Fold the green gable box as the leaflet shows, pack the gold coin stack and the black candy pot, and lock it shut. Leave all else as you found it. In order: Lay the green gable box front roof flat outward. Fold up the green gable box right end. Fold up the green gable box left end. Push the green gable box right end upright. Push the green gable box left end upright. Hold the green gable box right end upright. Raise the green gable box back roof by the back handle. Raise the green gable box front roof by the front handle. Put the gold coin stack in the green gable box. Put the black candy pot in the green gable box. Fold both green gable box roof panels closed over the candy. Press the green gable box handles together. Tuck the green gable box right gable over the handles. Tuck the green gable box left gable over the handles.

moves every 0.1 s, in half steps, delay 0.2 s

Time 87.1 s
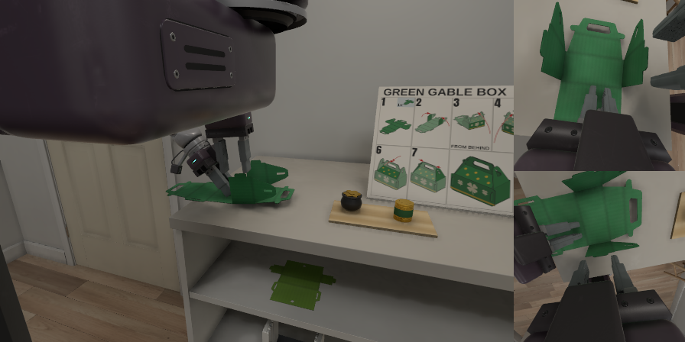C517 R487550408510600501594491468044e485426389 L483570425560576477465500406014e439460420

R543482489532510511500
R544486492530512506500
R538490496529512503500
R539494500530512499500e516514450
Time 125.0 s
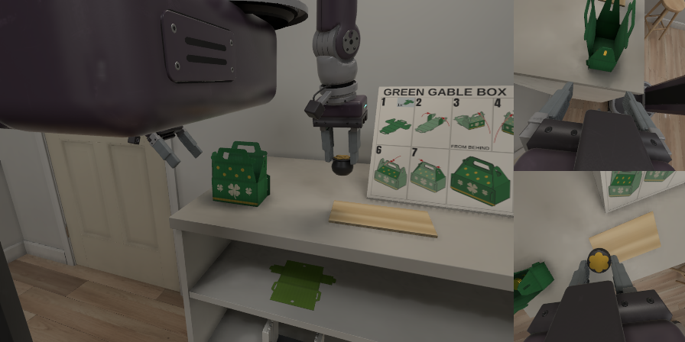C517 R543540399517597518585495448042e524418372 L454550435562575477465500406094e415441428

R435468528494492500500
R438472527496492500500
R438474527496494499500
R432476529494492500500
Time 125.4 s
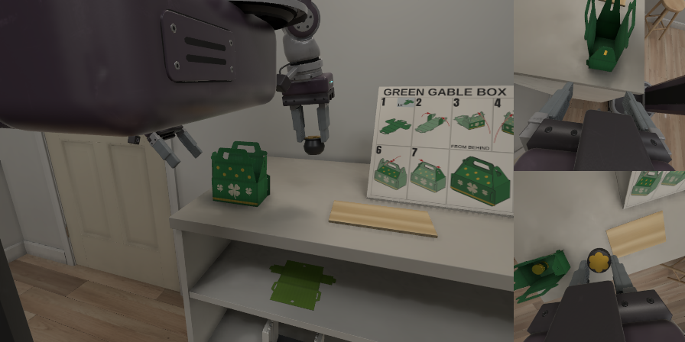C517 R528531405517598513588491453042e513408379 L454550435562575477465500406094e415441428

R419476534492492499500
R408484536492492499500
R403500537494490500500
R414510532494492500500
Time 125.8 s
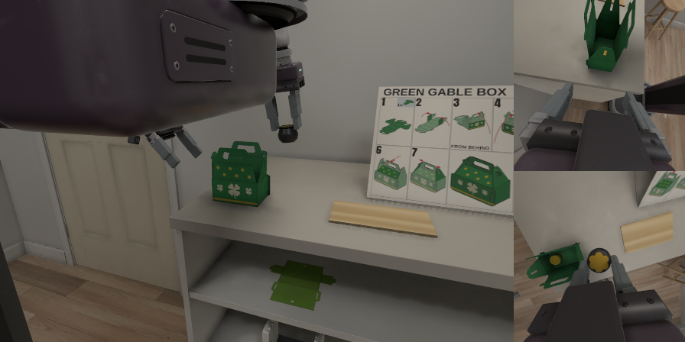C517 R514526412518598509590487458042e501406379 L454550435562575477465500406094e415441428

R432512524496494500500
R457510515497496501497
R481506505
hold
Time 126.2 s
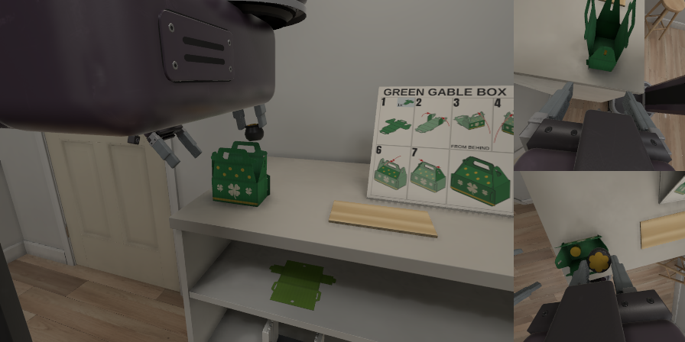C517 R496527419519598505592484464042e488409382 L454550435562574477465500406094e415441428

hold
hold
hold
hold
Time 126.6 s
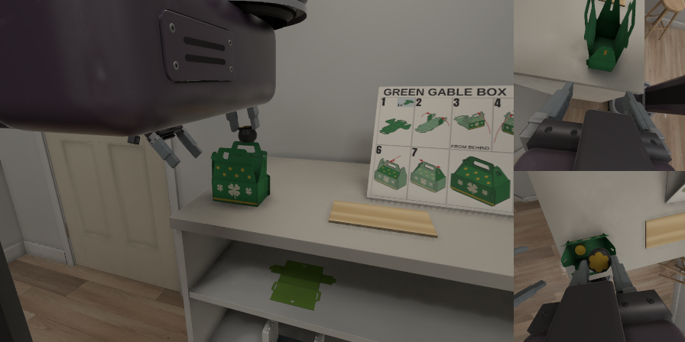C517 R493528420519598505592484465042e487411383 L454550435562574477465500406094e415441428

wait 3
R503498497
hold
R503498497
hold
hold
